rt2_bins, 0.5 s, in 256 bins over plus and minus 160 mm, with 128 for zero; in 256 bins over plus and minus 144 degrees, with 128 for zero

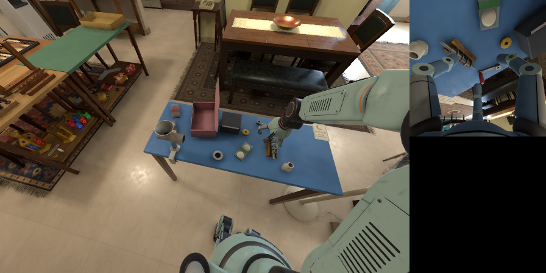R 488 92 940, 24 5 -97, 81 55 23, 77, tips 0 -46 147, 40 23 147, -40 23 147. Base. Camera 35 238 1509, 47 22 -85, 41 -91 0

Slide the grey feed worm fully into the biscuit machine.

0 135 82 101 126 134 127 116 128 128 128 128 128 128 128 128 128 128 128 128
